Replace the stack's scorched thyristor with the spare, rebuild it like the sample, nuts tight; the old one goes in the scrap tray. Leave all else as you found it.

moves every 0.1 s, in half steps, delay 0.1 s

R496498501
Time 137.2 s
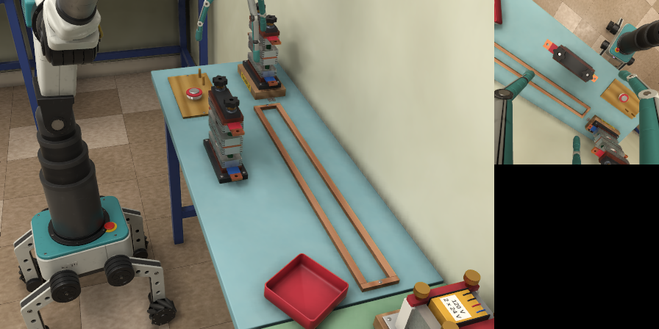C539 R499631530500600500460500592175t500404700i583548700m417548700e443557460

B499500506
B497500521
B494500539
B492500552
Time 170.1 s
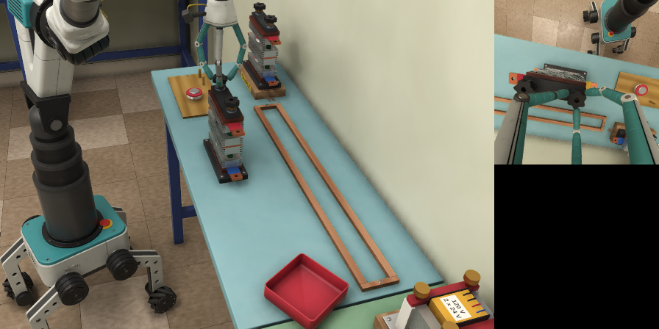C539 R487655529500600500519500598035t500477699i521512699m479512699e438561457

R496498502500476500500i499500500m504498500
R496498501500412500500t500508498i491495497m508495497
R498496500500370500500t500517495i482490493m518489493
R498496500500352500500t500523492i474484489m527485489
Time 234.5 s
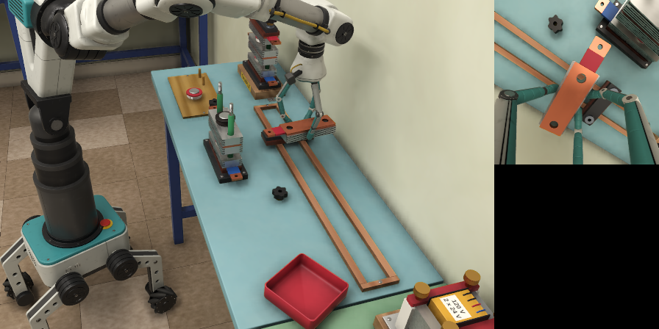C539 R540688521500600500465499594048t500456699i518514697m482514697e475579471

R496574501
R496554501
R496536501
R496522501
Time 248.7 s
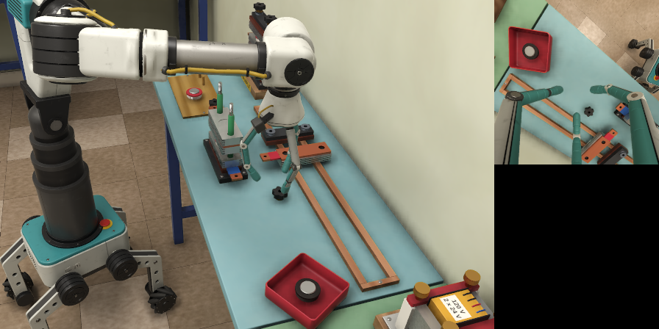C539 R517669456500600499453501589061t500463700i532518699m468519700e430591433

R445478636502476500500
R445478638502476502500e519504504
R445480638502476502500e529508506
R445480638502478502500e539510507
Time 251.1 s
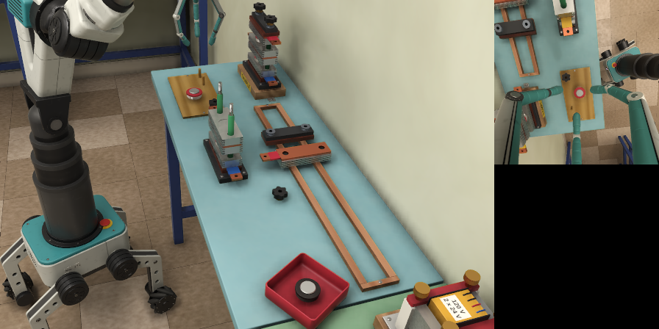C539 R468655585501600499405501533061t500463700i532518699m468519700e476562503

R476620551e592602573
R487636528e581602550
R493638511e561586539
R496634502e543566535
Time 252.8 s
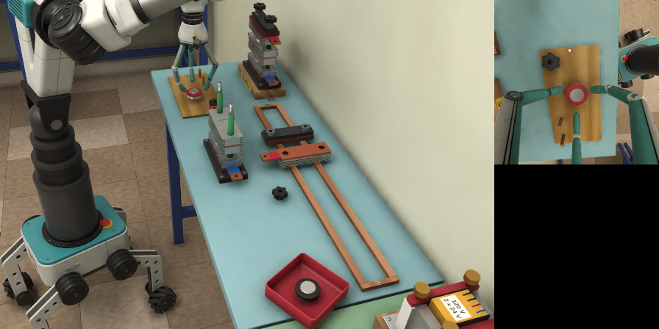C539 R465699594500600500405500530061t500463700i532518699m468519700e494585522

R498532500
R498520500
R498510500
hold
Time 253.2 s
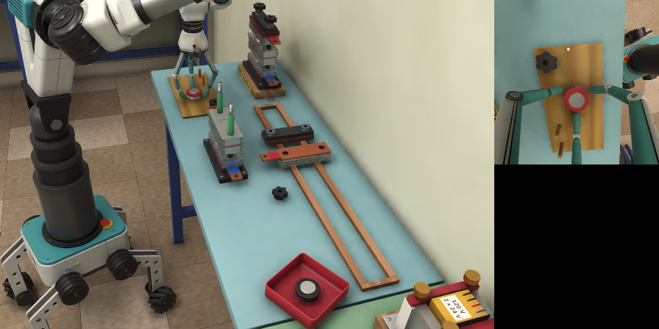C539 R465704594500600500405500530061t500463700i532518699m468519700e495586524

Rt500503500i498499500m503498500
Rt500509500i493496500m507496500
Rt500512500i490494500m511494500
Rt500505499i494496499m507496499
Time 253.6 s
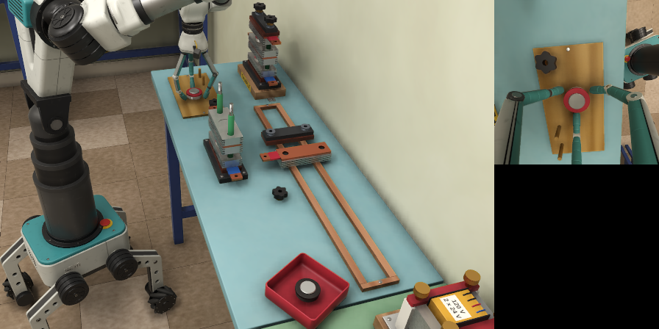C539 R465705594500600500405500530049t500470700i527516699m472516700e495586524

Rt500501500i500500501m501499500
Rt500508498i492496498m508495498
Rt500515496i484491495m515491495
R496498501t500519494i478487492m522487492
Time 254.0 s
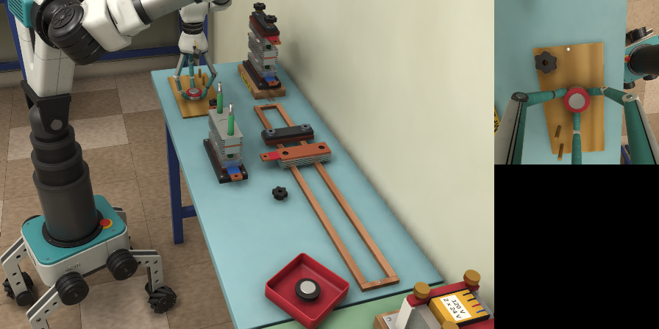C539 R465705594500600500405500530041t500474699i524514699m476514700e495587524

Rt500517495
hold
hold
R498480500
R498460498e497494476
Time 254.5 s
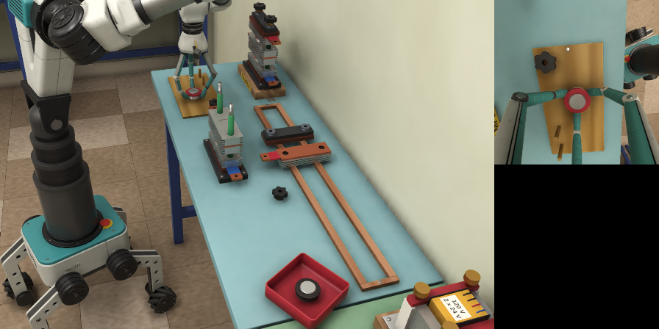C539 R465704594500600500405500530040t500475699i523514699m477514699e495586524

R501428490e492482451
R505402479e485474431
R511384460500504500500e478468404
R517382443500510500500e473474386
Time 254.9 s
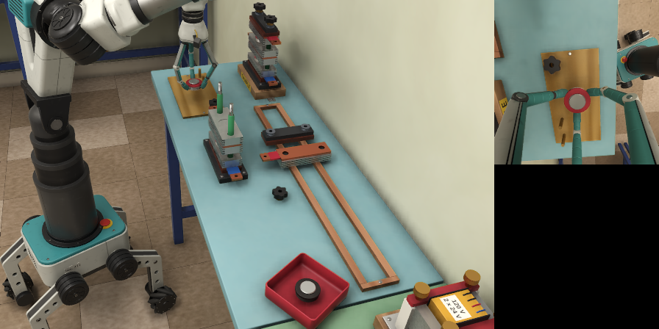C539 R466691591500600500405500530040t500475699i523514699m477514699e493582514

R522390423500514500500e471490369
R529402408500518500500e468506357
R531414395500520500500e465524349
R532422389498520500500e463540351
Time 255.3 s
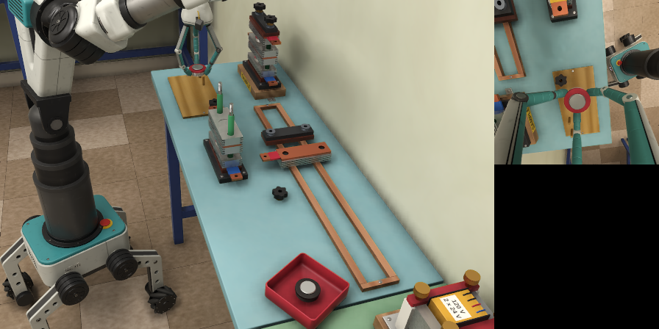C539 R471675577500600501408500539040t500475699i523514699m477514699e487581492

R534428385498522500500e460554358
R536430385498522498500e459566366
R536430387498522498500e458576376
R536430387498520498500
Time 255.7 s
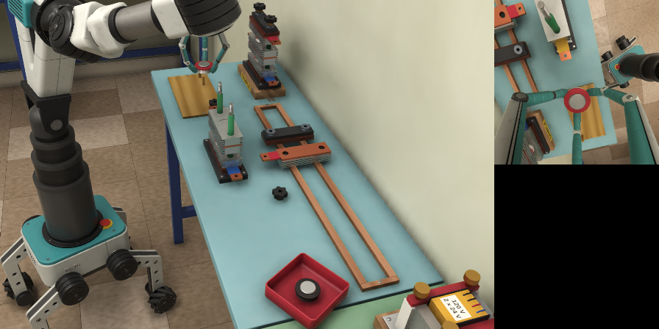C539 R477663558500600501413500550040t500475699i523514699m477514699e481591469

R536430387498520500500
R538428384498522500500
R535430383498522500500
R536436387498520498500
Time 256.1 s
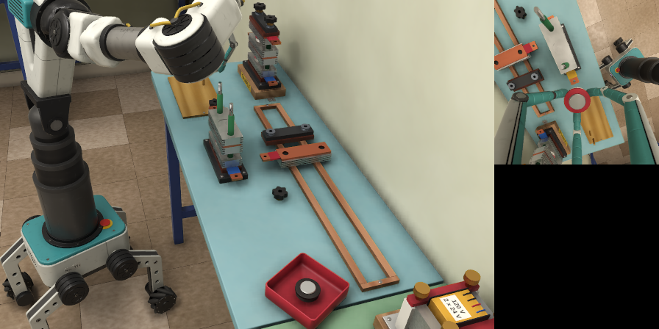C539 R483652539500600501420499560040t500475699i523514699m477514699e474605454

R527456412496516499500
R517478443
R510492468496506501500e488526483
R505498479498504500500e484512484
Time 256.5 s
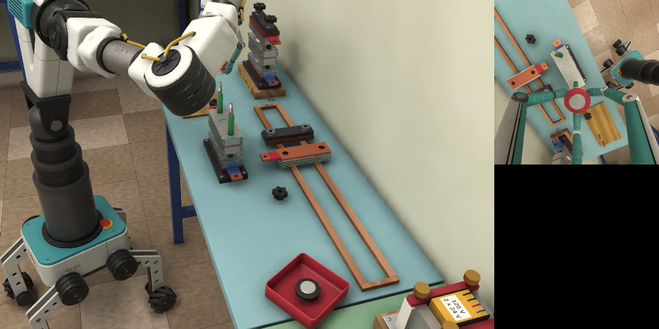C539 R487648528500600501424500565040t500475699i523514699m477514699e472614450

R504500481e484514482
R504502481498502498500e484512482
R504502481498502498500e486514486
R506502481t500515496i480486492e486516486
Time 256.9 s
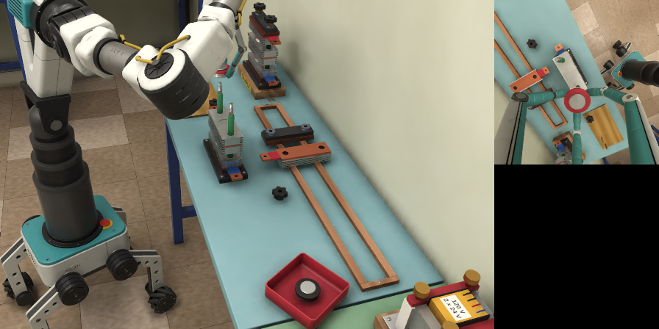C539 R488648524500600500425500566040t500475699i523514699m477514699e469614447

R504500481500502500500e486518486
R504500483500504500500e482510482
R504500485e478498483
R504510485e461476475
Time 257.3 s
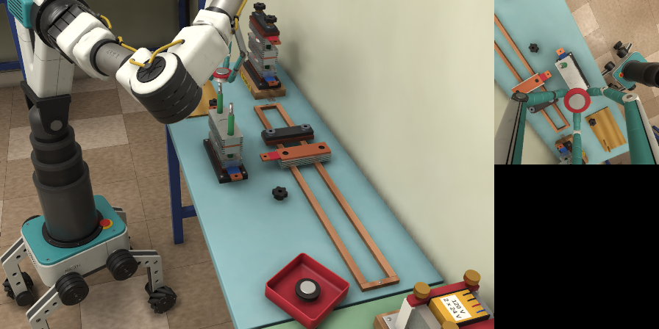C539 R490649521500600500426500567040t500474699i523514699m477514699e466615445

R506546481e420434458
R505584477e401418454
R502608482m520486493e415434462
R499612490e445464477
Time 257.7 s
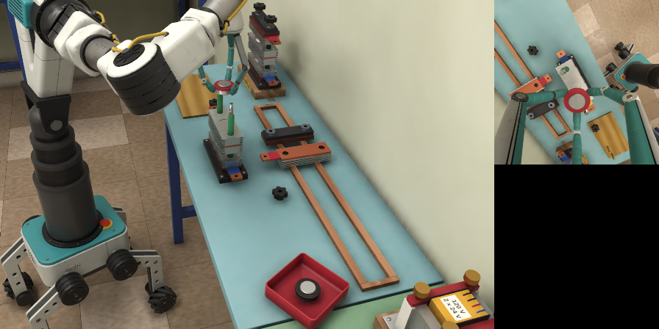C539 R491660517500600499426500568040t500474699i523514699m477514699e454605439

R498592498e470486486
R498566500
R496536501
hold
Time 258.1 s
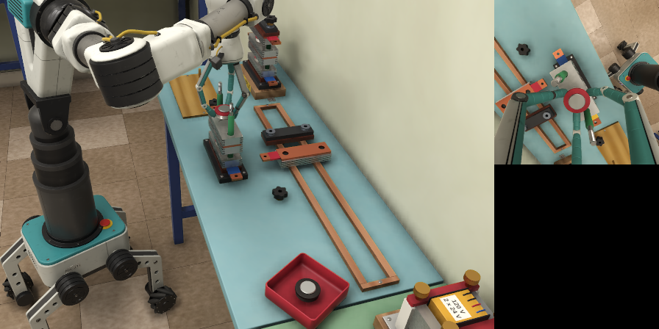C539 R491674517500600500426500568040t500474699i523514699m477514699e451604438

hold
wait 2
R500502500502502500500
R502508498504502499500
R502510498
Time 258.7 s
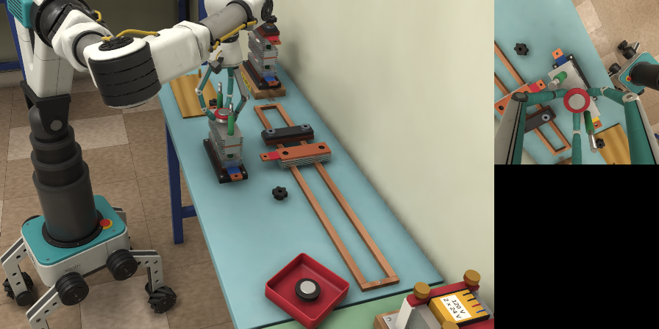C539 R491675517500600500427500568040t500474699i523514699m477514699e450603437

R500510498
hold
hold
hold
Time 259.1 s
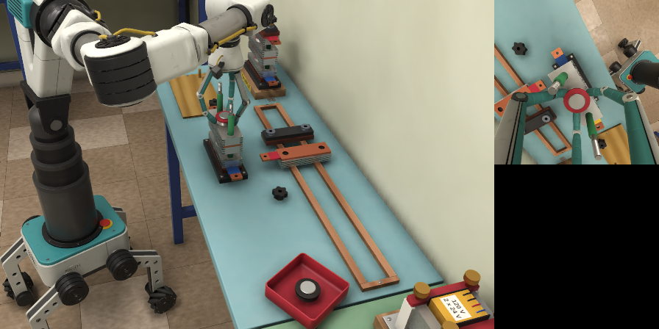C539 R492677516500600502427499568040t500474699i523514699m477514699e450603437

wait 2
R496498501t500512497i485490495m516490495
Rt500504499i495497499m505497499
Rt500499500i501500500m499500500
Rt500499500i501501500m499501500
Rt500499500i501501500m499501500
Rt500498500i502501500m499501500
Rt500494500i505502500m495503500
Rt500494500i505502500
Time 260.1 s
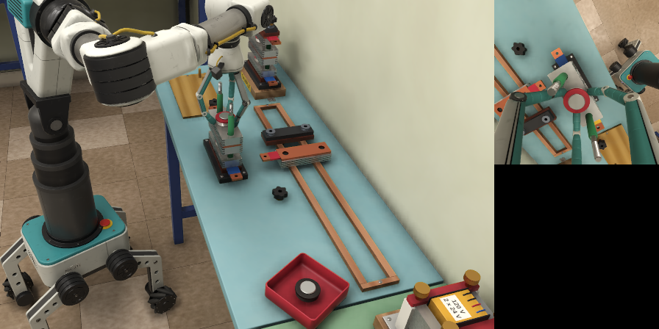C539 R491677516500600501427499568047t500470699i526515699m474515699e449603437

hold
hold
R498494502t500497500i503502500m497501500
R498480502t500491500i508505500m493504500
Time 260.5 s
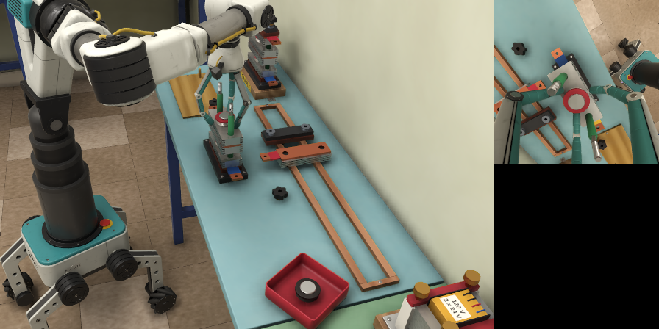C539 R491677516500600501427499568058t500464699i531517699m469518699e449603437

R500460502t500487501i512507501m489506500
R512432502500502502500m491505500
R533418506500506502500t500495500m495503500
R569440507500518500500
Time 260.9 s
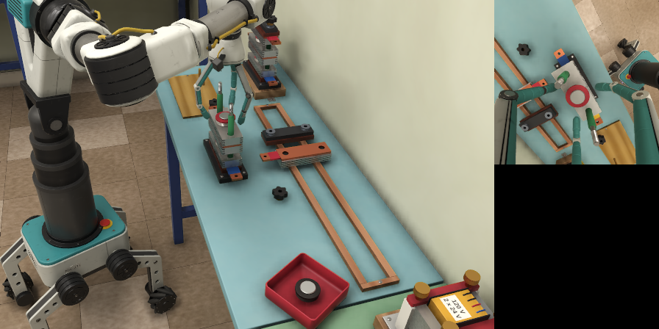C539 R493669517500600502428499569084t500452700i542524700m458524699e451604438

R602476511500532500500e579564532
R623508513498542500500
R633526513498546500500
R633538513498548498500
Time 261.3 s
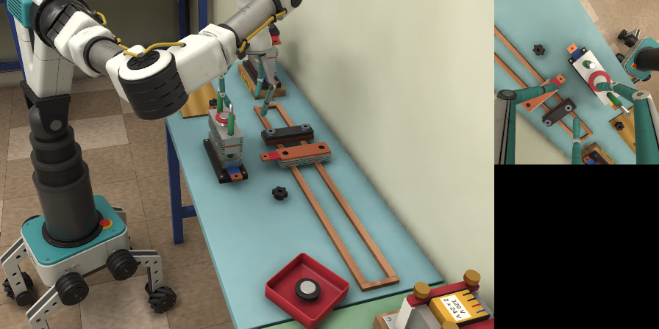C539 R512667518499600501443498582084t500451699i542524700m458524699e466617445

R629546514498548498500
R617562513498544498500
R604580513498538498500
R578598508496526497500
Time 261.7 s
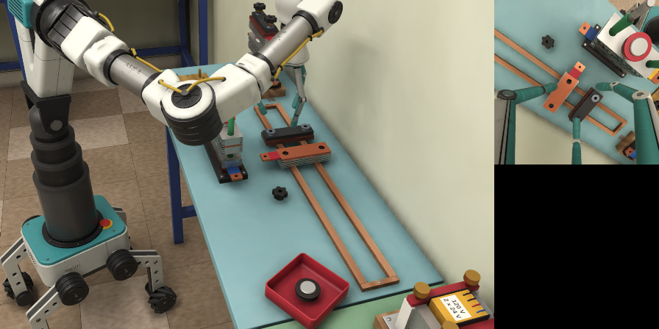C539 R532677520498600501465498594084t500451699i542524700m458524699e478635456

R553604505498514496500
R529592502
R512570500
R502540500
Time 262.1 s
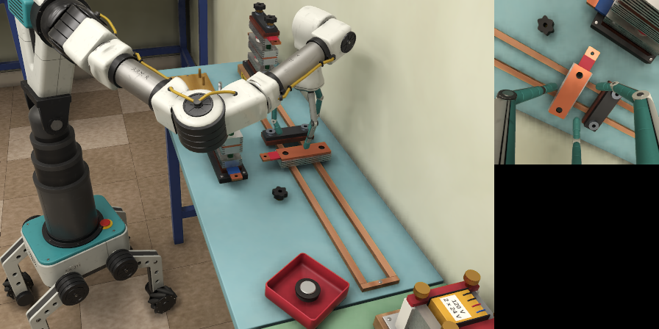C539 R539693521499600500471500596084t500451699i542524700m458524699e479640458

R498518500
hold
hold
hold
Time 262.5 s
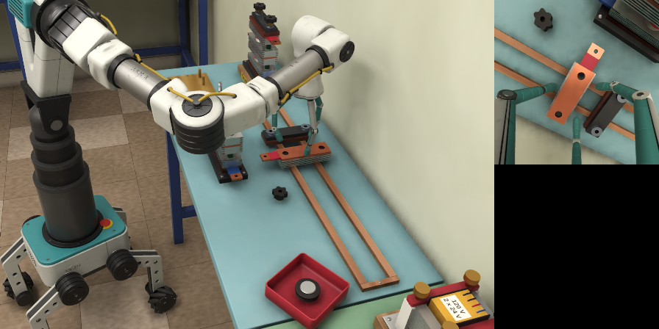C539 R540695521500600500471500596084t500451699i542524700m458524699e479640457

hold
R498506500
R500518498
R500532498
R500540498
R498538500
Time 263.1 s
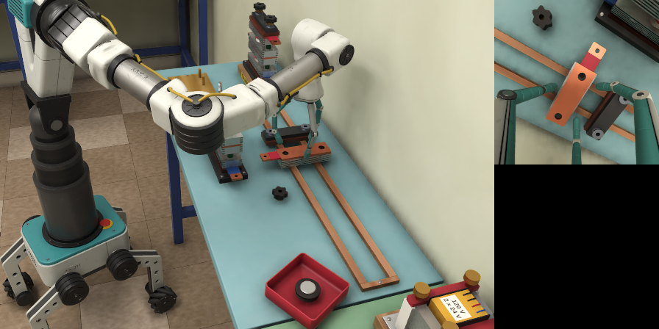C539 R540699520500600500471500596084t500451699i542524700m458524699e478640457

R498532500
R496520501
hold
hold
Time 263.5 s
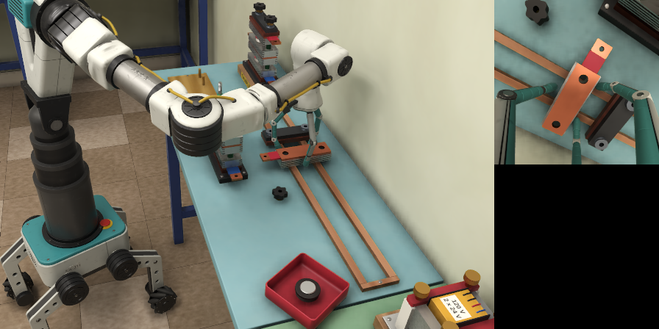C539 R540704520500600500471500596084t500451699i542524700m458524699e478641456

Rt500503500i498499500m502499500
Rt500508500i493496500m507496500
Rt500512500i490494500m510494500
Rt500512500i489494500m510494500
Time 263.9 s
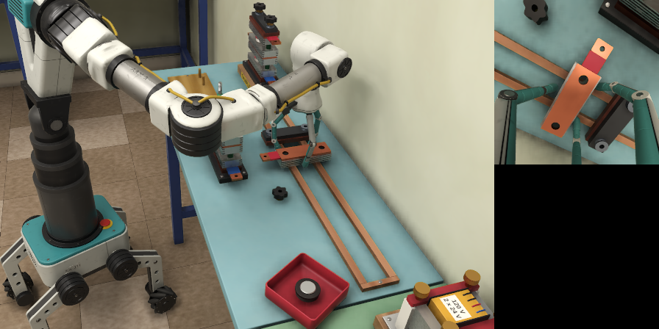C539 R540704520500600500471500596074t500457699i538522700m462522700e478641456

Rt500499500i500500499m510494500
R498496502m510493500
Rm510492500
Rt500512498i486492498m510493497
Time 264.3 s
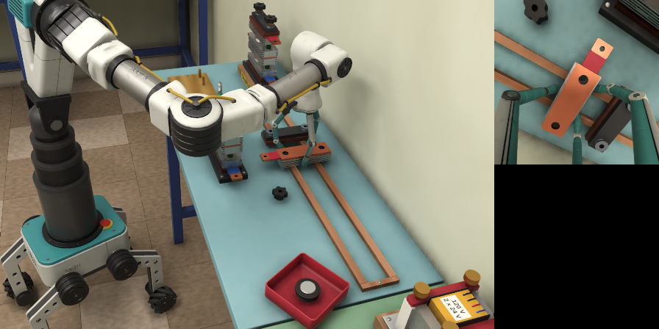C539 R540704521500600500470500596067t500456700i536521699m472519700e478641456

Rt500523496i472484494m520486492
Rt500531493i466480490m528480488
Rt500531493i479481493m523479490
Rt500532492i491481495m513478493
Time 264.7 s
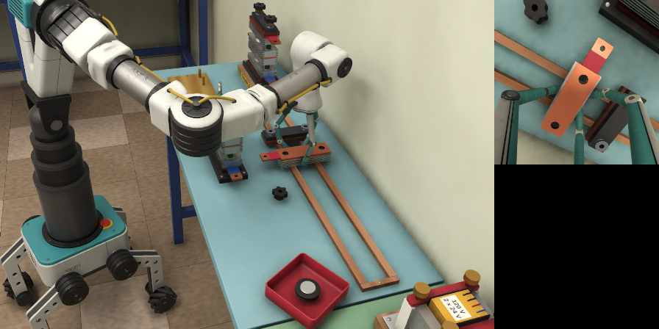C539 R540704520500600500471500596044t500459699i514518696m487517696e478641456

Rt500529493i497480496m507477494
Ri497479496m506476494
Ri497478496m505475494
Ri498479496m504475495
hold
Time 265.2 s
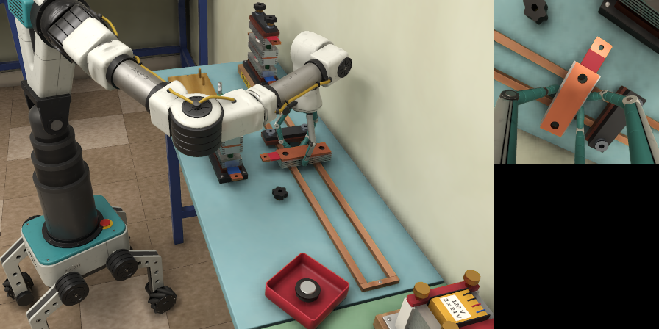C539 R540704520500600500471500596044t500457699i515516696m487516696e478641456

Ri500479496m502476495
Ri501479497m501475496
hold
R498494498i503480497m499475496
Ri503479497m499476496
hold
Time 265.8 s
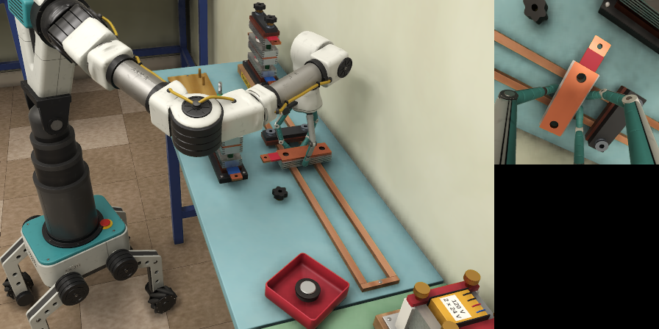C539 R540704520500600500471500596044t500455699i517514696m487514696e478641456

hold
R496484501
R496472501t499531494i504481498m498478497
R496460501
R496454501t499530494i504482498m496479497
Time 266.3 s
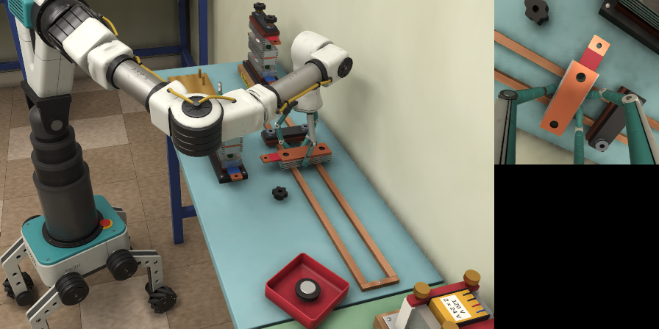C539 R540703520500600500471500596044t500455699i517513697m487514697e478640456

R496460501t499530494i504483498
R496472502t499530494
Rt499530494i505483498m496480497
hold
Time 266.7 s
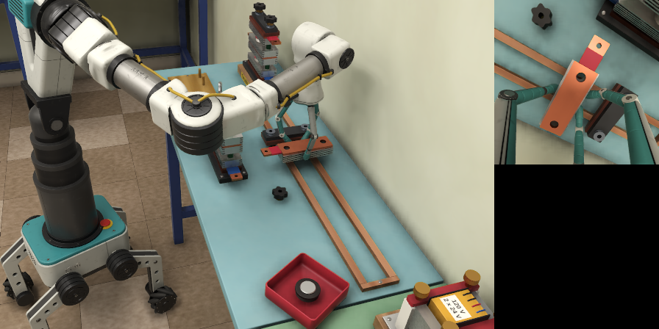C539 R540698520500600501471499596044t500455699i517513697m487514697e478640456

hold
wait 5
R496478501498500500500
R496462501
R494434501
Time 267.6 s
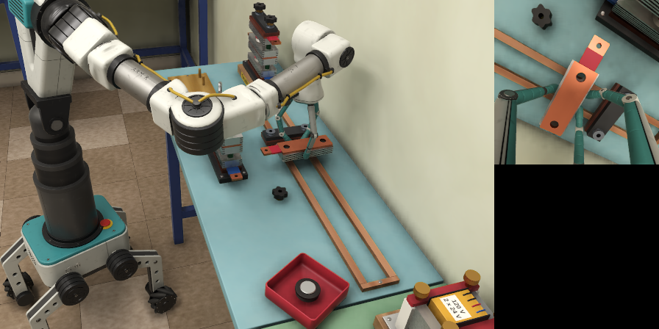C539 R540697520499600500470500596044t500455699i518513697m487514697e479640457

R490412499498500498500t499529494i505484498
R482394498498500498500e509482507
R471388498e509472505
R465398496498494500500e502474498
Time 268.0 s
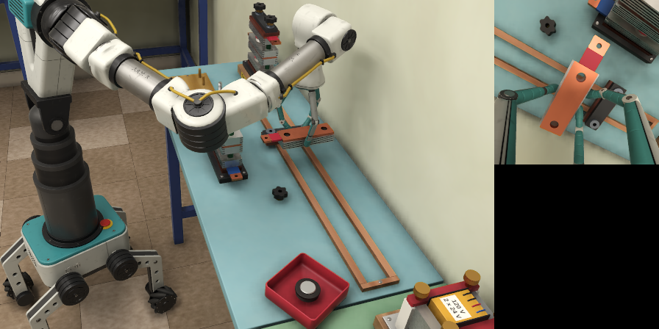C539 R539684520500600500471500596045t500455699i518514697m487514697e480637458

R461414497498486500500e497472492
R459432495498472500500e495472491
R457442495498462500500
R457450495500454500500
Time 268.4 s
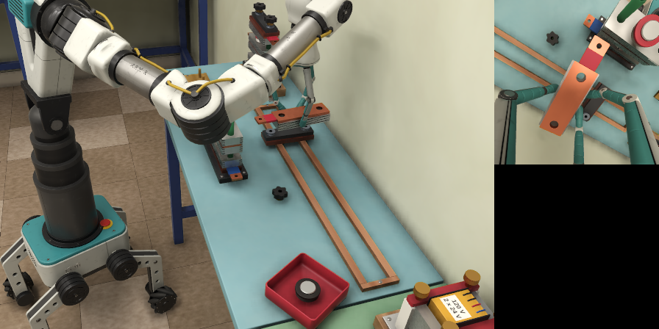C539 R533672519500600499462501592045t500455699i518514697m487514697e480632457

R453454496500452502500
R451458494500452500500
R447458495500450500500
R445462495500450500500
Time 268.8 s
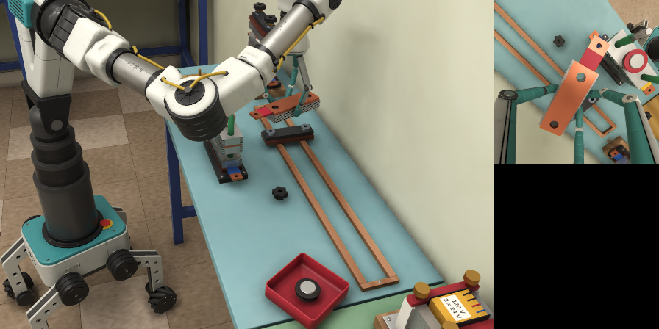C539 R526665518500600499439501579045t500455699i518514697m487514697e477629454

R445464495500450500500
R443468495500450500500
R443468495500452500500
R443468493498452500500
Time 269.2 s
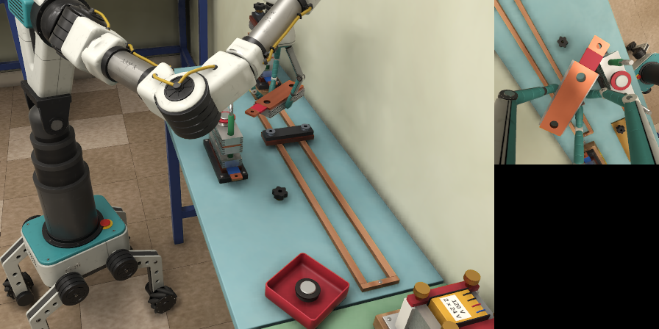C539 R517661517500600500419500559045t500455699i518513697m487514697e473625450

R443468495498452500500
R443468495498450502500
R443468495500450502500
R443468493500450500500
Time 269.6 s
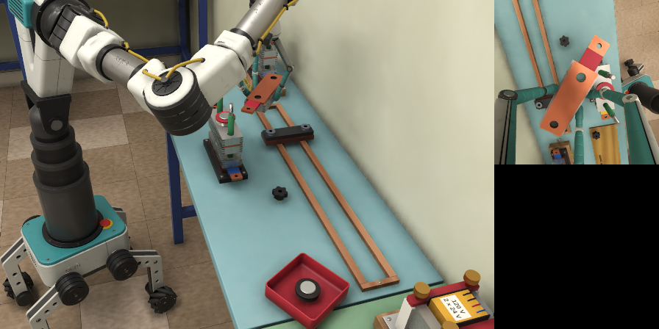C539 R509657516500600499406500534045t500455699i518514697m487514697e469621447

R443468495500450500500
R443468495500452500500
R443468495500452500500e456458473
R443470493500452500500e448450470
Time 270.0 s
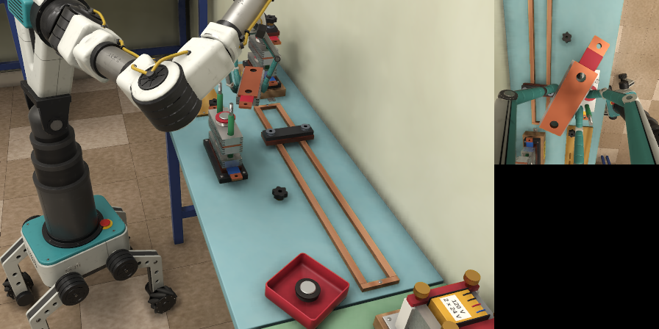C539 R500653515500600499400500507045t500455699i518513697m487514697e464616443

R441470493500452500500e440440469
R443482495500456500500e436442470
R447496499500462500500e432440472
R462512499500476500500e434444476
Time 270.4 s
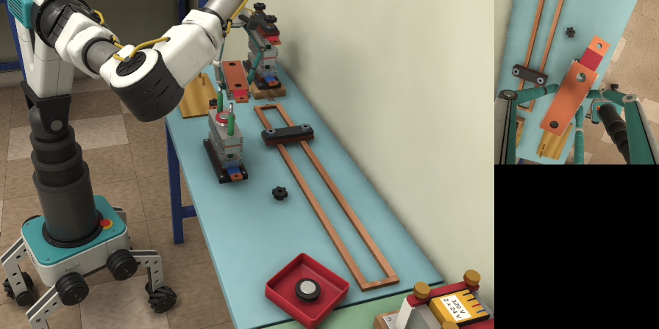C539 R491650514500600499402500481045t500455699i519513697m487514697e455607439

R476520499e441448483
R488516500500496500500e458464487
Re475480493
R496498502
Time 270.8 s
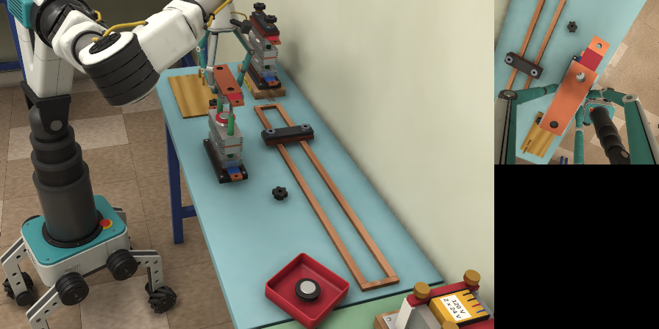C539 R487653514500600499404500473045t500455699i519513697m487514697e448601437

hold
hold
hold
hold
R500502502
